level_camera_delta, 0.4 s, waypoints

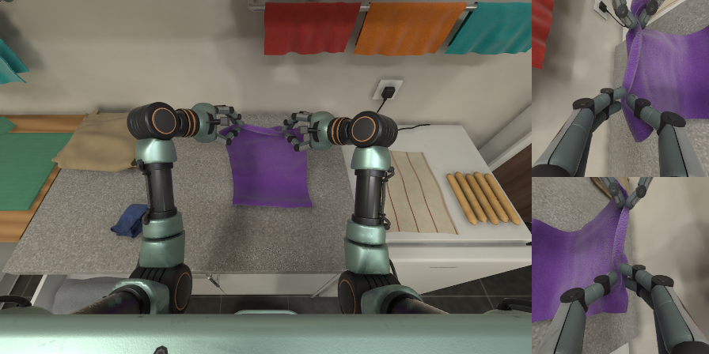R 63 467 459, -62 56 55, -1 -71 70, 3, tips 0 -11 146, 12 6 147, -12 12 147. L -80 451 473, 56 57 60, 0 72 -69, 1, tips 0 16 145, 12 0 147, -12 -5 147. Base. Head 0 56. Camera 829, 0 83 55, 100 0 0

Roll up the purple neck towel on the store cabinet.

R500499498500500500497t500509496i500492496m500493497 L500499497500500500499t500494498i500506498m500504498
